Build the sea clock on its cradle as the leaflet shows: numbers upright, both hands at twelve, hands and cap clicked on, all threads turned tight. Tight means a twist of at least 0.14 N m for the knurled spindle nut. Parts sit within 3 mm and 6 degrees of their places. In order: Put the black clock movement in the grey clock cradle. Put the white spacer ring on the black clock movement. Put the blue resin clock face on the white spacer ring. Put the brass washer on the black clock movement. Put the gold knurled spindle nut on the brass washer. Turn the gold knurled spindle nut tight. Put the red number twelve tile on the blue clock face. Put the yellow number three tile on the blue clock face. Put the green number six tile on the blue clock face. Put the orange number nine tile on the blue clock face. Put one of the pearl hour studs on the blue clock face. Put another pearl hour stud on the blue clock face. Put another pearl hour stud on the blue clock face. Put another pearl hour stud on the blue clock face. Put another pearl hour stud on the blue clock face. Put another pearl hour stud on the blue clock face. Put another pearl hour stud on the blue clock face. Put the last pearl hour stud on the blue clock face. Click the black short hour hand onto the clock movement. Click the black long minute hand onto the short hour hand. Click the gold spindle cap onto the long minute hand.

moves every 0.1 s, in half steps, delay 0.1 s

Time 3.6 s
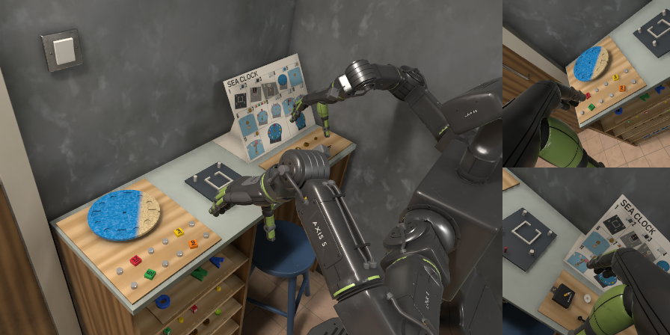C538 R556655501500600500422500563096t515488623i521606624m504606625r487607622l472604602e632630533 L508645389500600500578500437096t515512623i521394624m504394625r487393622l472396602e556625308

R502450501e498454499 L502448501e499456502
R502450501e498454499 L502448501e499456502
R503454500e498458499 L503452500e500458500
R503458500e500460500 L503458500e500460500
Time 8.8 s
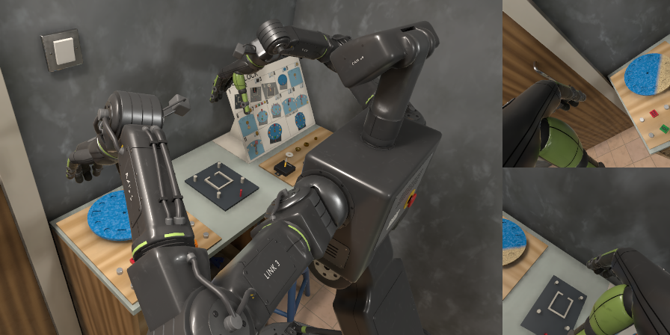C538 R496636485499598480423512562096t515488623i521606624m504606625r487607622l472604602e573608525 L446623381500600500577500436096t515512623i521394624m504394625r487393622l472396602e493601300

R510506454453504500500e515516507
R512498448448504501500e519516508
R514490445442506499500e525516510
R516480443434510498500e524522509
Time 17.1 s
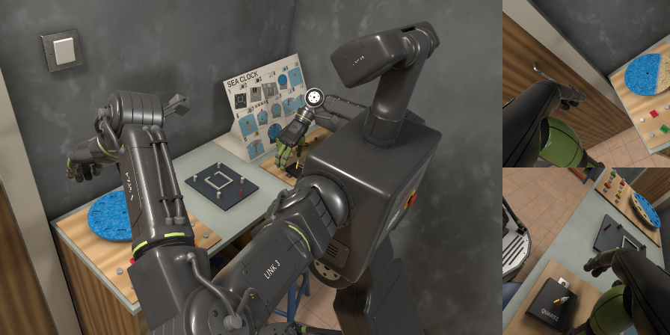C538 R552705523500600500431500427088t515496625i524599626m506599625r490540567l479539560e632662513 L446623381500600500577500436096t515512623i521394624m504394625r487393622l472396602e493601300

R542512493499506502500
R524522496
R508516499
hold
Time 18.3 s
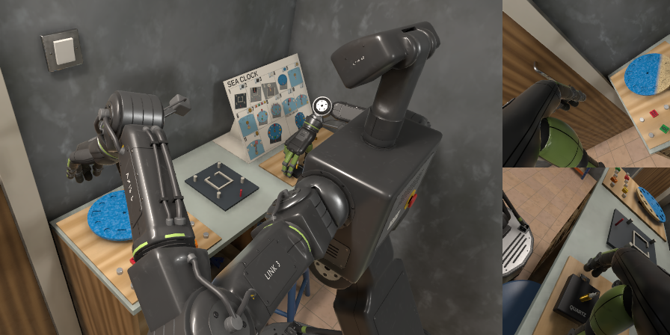C538 R558711522500600501429501430090t514493624i524599626m506599625r490540567l479539560e640659510 L446623381500600501577501436096t515512623i521394624m504394625r487393622l472396602e493601300

R503522503
R505520504t501505501
hold
Rt502506501
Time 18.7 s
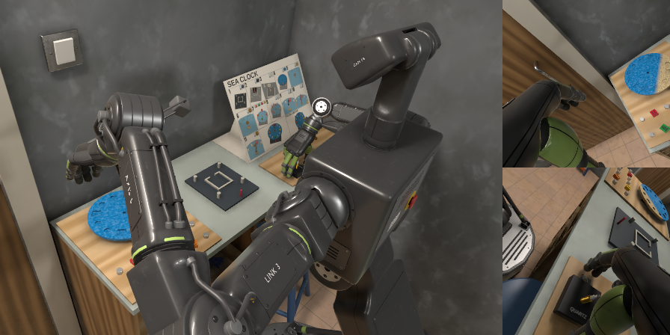C538 R558712521502600503429503430092t514492624i524599626m506599625r490540567l479539560e639660510 L446623380500600501577501436096t515512623i521394624m504394625r487393622l472396602e493601300

R505516504t501510501i500495500m500494500
R511502506t501515501i500489500m500488500
R516488506i500489500m500488500
R510486503t501507501i500499500m500499500r500500499l500500499
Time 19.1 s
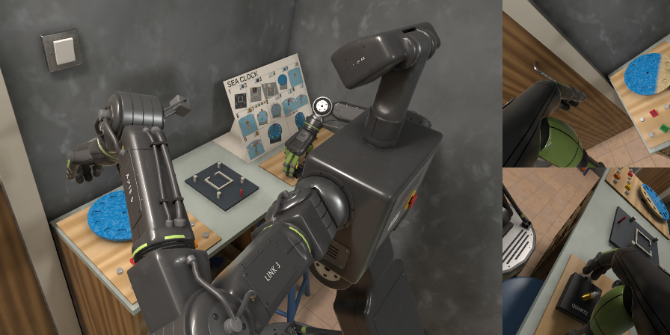C538 R559711522502600503429504430081t514496624i523593626m506593625r490540567l479539560e640659510 L446623381500600501577501436096t515512623i521394624m504394625r487393622l472396602e493601300

Rt501517500i500494500m500493499r500500497l500500497
Rt502529497i499486500m500486498l501500497
Rt500500499i500498499m500498500r500500501l500500501
Ri500503500l500500502
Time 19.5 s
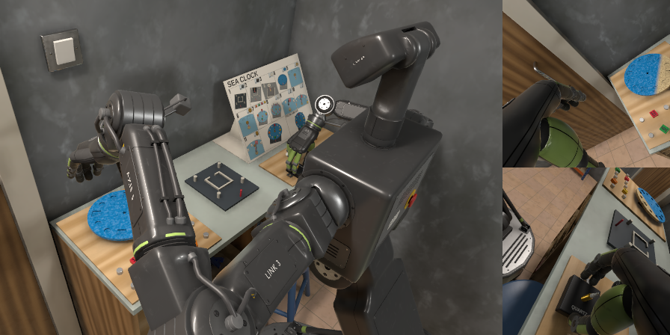C538 R560710522500600500429500430042t516523624i523580626m506579624r490540564l479539558e641657510 L446623381500600500577501436096t515512623i521394624m504394625r487393622l472396602e493601300

Rt499482500i501507500
Rt500493500i500502500
Rt500506500i500496500m500495500
Rt500507500i500496500m500495500
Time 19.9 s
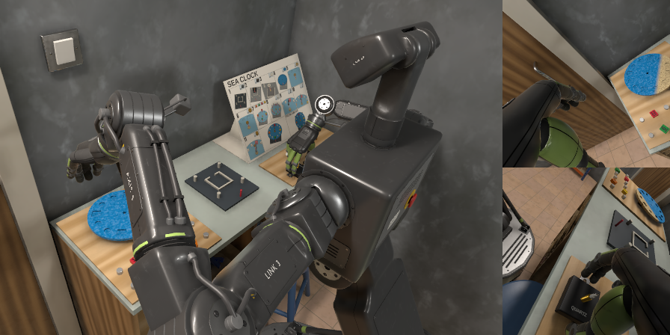C538 R560710522500600500429500430064t515507624i524586626m506586625r490540566l478539560e641658510 L446623381500600500577501436096t515512623i521394624m504394625r487393622l472396602e493601300

Rt500506500i500495500m500495500
Rt500504500i500495500m500495500
Rt500504500i500495500m500495500
Rt500504500i500495500m500495500
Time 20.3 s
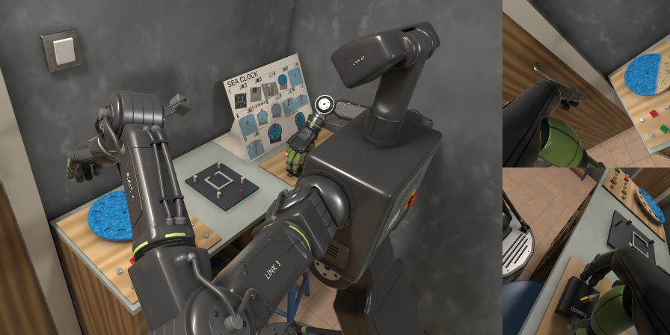C538 R560710522500600500429500430050t515515624i523579626m506579625r490540566l478539560e641658510 L446623381500600500577501436096t515512623i521394624m504394625r487393622l472396602e493601300

Rt500504500i500495500m500495500
Rt500504500i500495500m500495500
Rt500504500i500494500m500495500
Rt500500501i500494500m500498500
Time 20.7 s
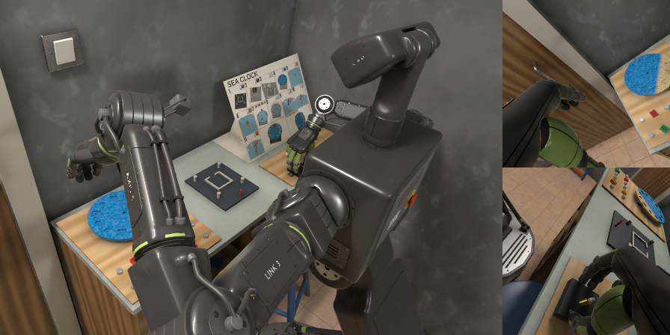C538 R560710522500600500429500430041t515518624i523574626m506574625r490540566l478539560e641657510 L446623381500600500577501436096t515512623i521394624m504394625r487393622l472396602e493601300

Rt500499500i500494500m501500500
Ri500497500
Rt501510499i500496499m500496499r500500499l501500499
Rt501518497i499492498m499491498r500500497l501500497
R500498500t502525495i499489497m499489497
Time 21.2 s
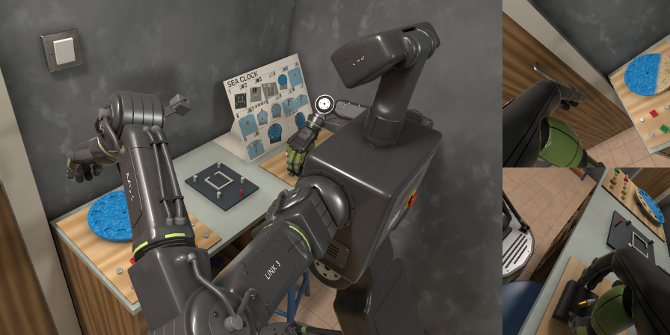C538 R560710522500600500429500430040t515517625i524569626m507574626r490540566l478539560e641657510 L446623381500600500577501436096t515512623i521394624m504394625r487393622l472396602e493601300

R500480500t502524494r500500497l501500497
R498458499500504500500r500500497l501500498
R490446497500518500500t503524494l500500498
R478448492500532500500r500500497l500500498
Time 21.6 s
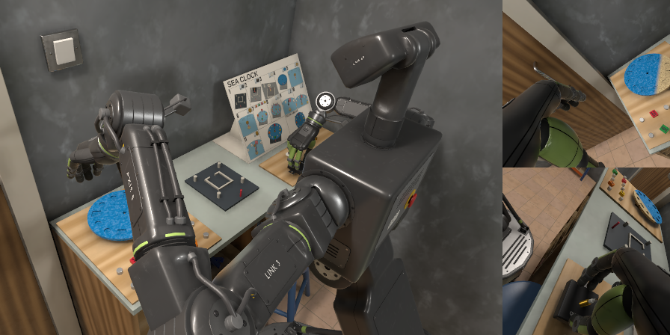C538 R560705522500600500428500431039t513518625i524570626m506573626r490540562l479539556e642655510 L446623381500600500577500436096t515512623i521394624m504394625r487393622l472396602e493601300

R463462488500538500500
R451478483500538500500r500501497l500501498
R443490482500536500500
R440496482499538502500
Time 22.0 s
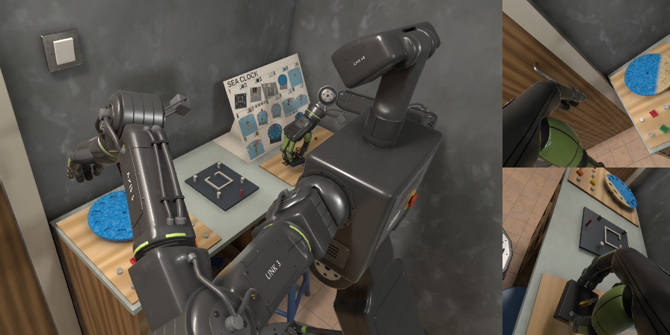C538 R553698520501600500413501451038t513518625i524570626m506573626r490540559l479540554e642653511 L446623381500600500577501436096t515512623i521394624m504394625r487393622l472396602e493601300

R443498482499538502500r500501498l500501498
R443500482500538500500
R443500482500538500500
R443498482500538500500r499501499l500501499
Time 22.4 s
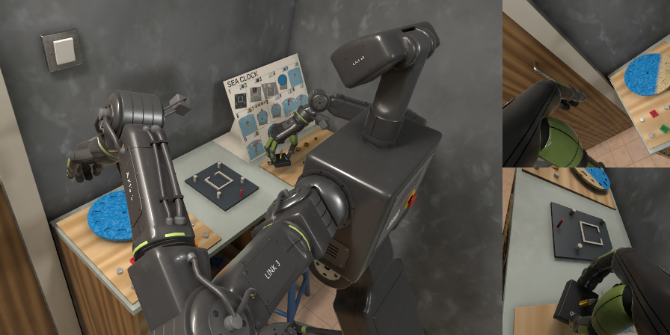C538 R540697516501600500403501478038t513518625i524570626m506573626r490541557l478541551e635660512 L446623381500600500577501436096t515512623i521394624m504394625r487393622l472396602e493601300

R443498482500538500500
R443498482502538501500
R443500482502538501500
R443498482500538500500
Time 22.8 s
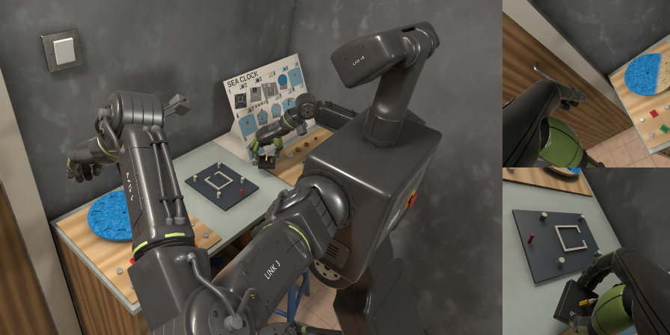C538 R527698512501600500400501506038t513518625i524570626m506573626r490542556l478542551e623669512 L446623381500600500577500436096t515512623i521394624m504394625r487393622l472396602e493601300

R443498482500538500500
R443498482502538501500
R444498480502536501500
R446498481500536500500
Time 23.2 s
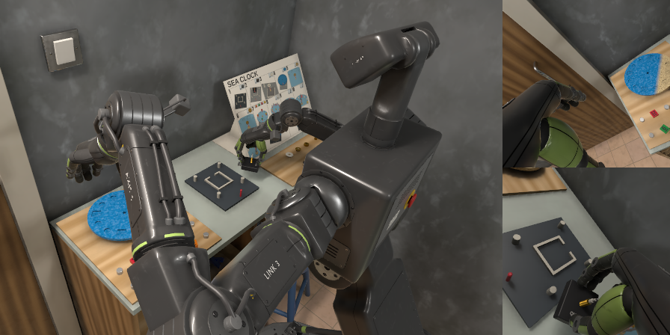C538 R514698508501600500406501534038t513518625i524570626m506573626r490542556l478542551e607678508 L446623381500600500577500436096t515512623i521394624m504394625r487393622l472396602e493601300

R444500483500538500500
R443502482500536500500
R444508483500530500500
R449516484500524500500
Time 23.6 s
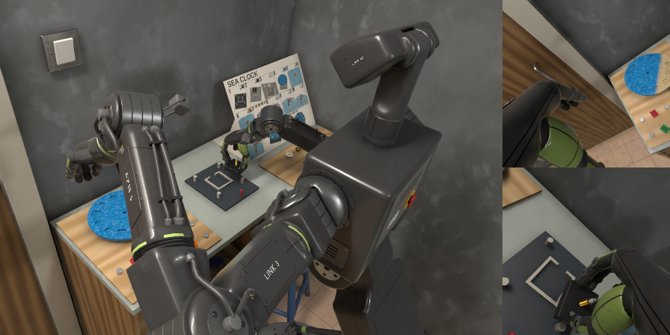C538 R503698505501600499417501556038t513518625i524570626m506573626r490542556l478542551e588683502 L446623381500600500577500436096t515512623i521394624m504394625r487393622l472396602e493601300

R466528488502514501500
R485534493
R498524499
hold
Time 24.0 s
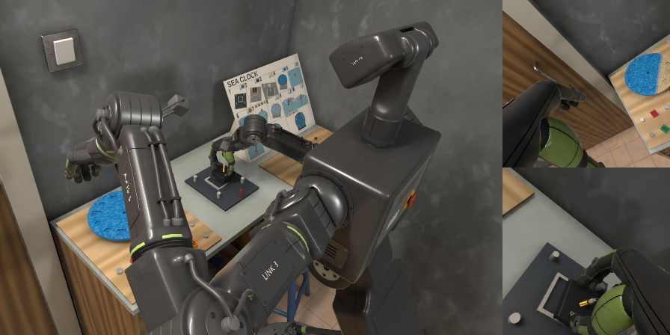C538 R493704502501600500427501568038t513518625i524570626m506573626r490542556l478542551e581686497 L445623381500600500577500436096t515512623i521394624m504394625r487393622l472396602e493601300

hold
hold
hold
hold
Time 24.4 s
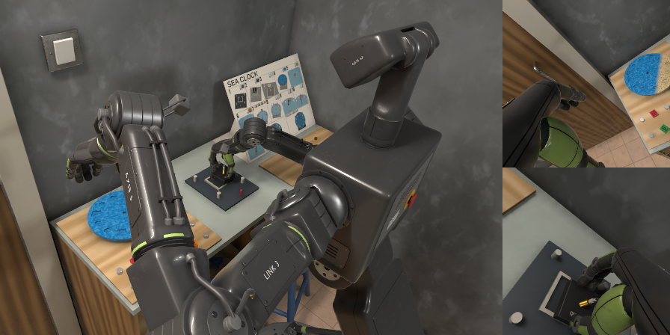C538 R493705502501600500426501568038t513518625i524570626m506573626r490542556l478542551e581686497 L446623381500600500577500436096t515512623i521394624m504394625r487393622l472396602e493601300

hold
R503496503
hold
hold
R503498500
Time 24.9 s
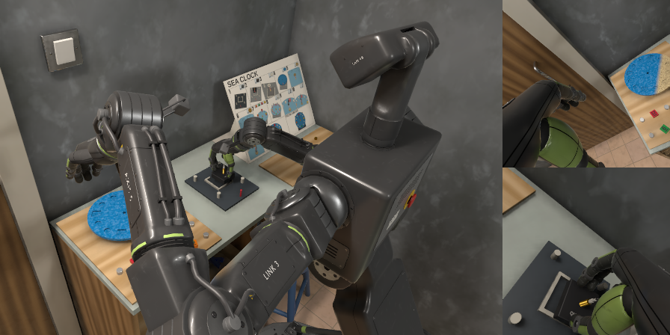C538 R493705502501600500426501568038t513518625i524570626m506573626r490542556l478542551e581686497 L445623381500600500577500436096t515512623i521394624m504394625r487393622l472396602e493601300

hold
R498500499500502500500
R494502498502504501500
R490504497503506500500
R488506495503508500500
R491506495503506500500
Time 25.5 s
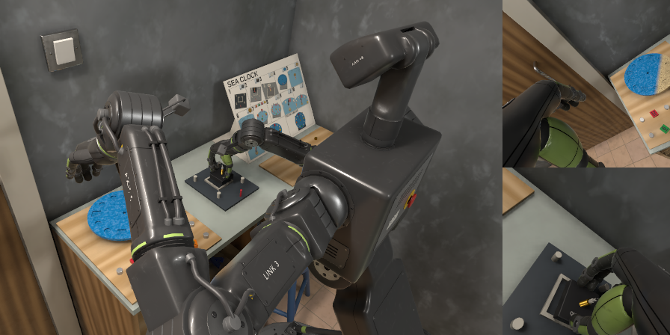C538 R492706502500600500428500569038t513518625i524570626m506573626r490542556l478542551e579686496 L445623381500600500577500436096t515512623i521394624m504394625r487393622l472396602e493601300

R497510497
R502508501
hold
hold
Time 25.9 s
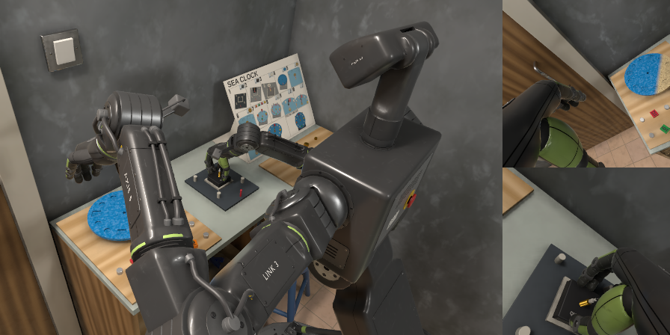C538 R490708501501600502430499572038t513518625i524570626m506573626r490542556l478542551e578687495 L445623381500600500577500436096t515512623i521394624m504394625r487393622l472396602e493601300

R503498500
hold
R503500500
R503504500
R503506500
hold
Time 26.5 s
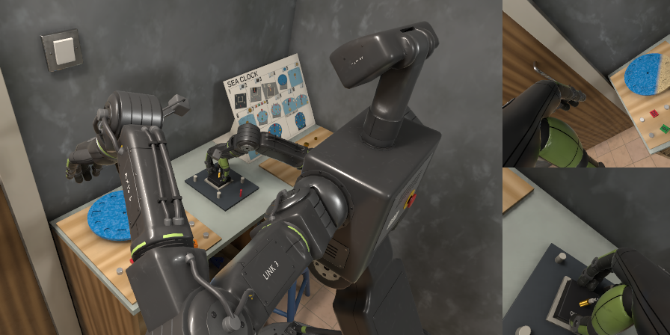C538 R490709501501600502430499572038t513518625i524570626m506573626r490542556l478542551e578687494 L445623381500600500577500436096t515512623i521394624m504394625r487393622l472396602e493601300

hold
Rt503523495r500501500
Rt503514498i499497499m500496498r500500502l500499501
Rt502497500i500511500m500509499r500499504l501498505
Rt502485500i500520500m500518500r500498508l501497506
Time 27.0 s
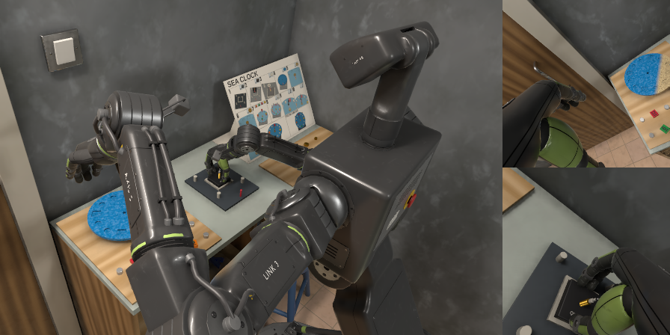C538 R490709501501600502430499571039t514519625i524571626m507574626r490542557l478542551e578687494 L445623381500600500577500436096t515512623i521394624m504394625r487393622l472396602e493601300

R502498501t501481500i500522500m500518500r500499505l501498506
Rt500484499i500513499
Rt500494499r500500502
Rt500499500r500500502l500500502
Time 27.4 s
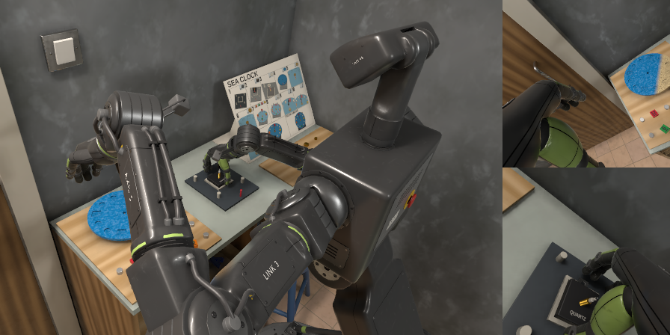C538 R490709501501600502430499571076t515501624i524592625m507592625r490541563l479539558e578687494 L445623381500600500577500436096t515512623i521394624m504394625r487393622l472396602e493601300

Rr500500502
Rr500500502
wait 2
R506476502
R513454506
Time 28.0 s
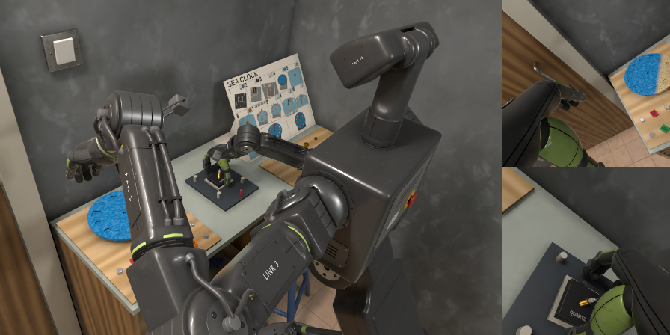C538 R490709501501600502430500571077t515501624i524593625m507593625r490541566l478539560e578687494 L445623381500600500577500436096t515512623i521394624m504394625r487393622l472396602e493601300

R532446518
R548452529
R550462531
R542472524
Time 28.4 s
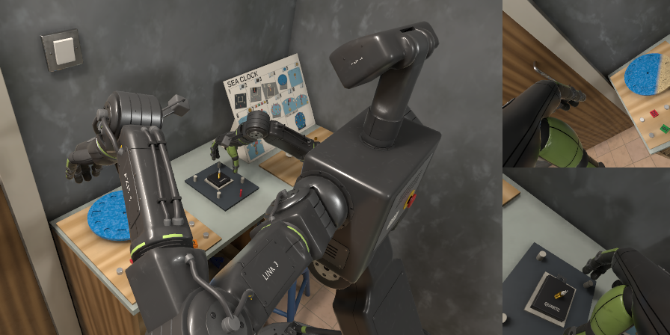C538 R497698505500600502430499571077t515501625i524593625m507593625r490541566l478539560e581685498 L445623381500600500577500436096t515512623i521394624m504394625r487393622l472396602e493601300

R525484513
hold
hold
hold
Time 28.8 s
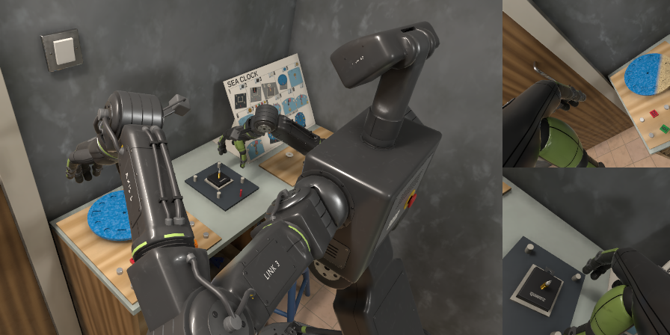C538 R501696508501600502430499571077t515501625i524593625m507593625r490541566l478539560e585684501 L446623381500600500577500436096t515512623i521394624m504394625r487393622l472396602e493601300

hold
Rt500499500i498502501m499494499
Rt500495500i496506500m498474491
Rt500490499i493510499m499459473
Rt500489499i493510498m500462458
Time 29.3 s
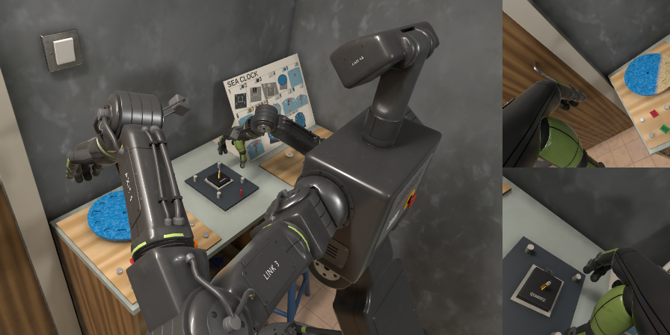C538 R501696508501600502430499571075t515500625i522596626m505583623r490541566l478539560e584684501 L446623381500600500577500436096t515512623i521394624m504394625r487393622l472396602e493601300

Rt500492499i496507499m499478465
Rm500492480
Ri498500500
Rm501499494
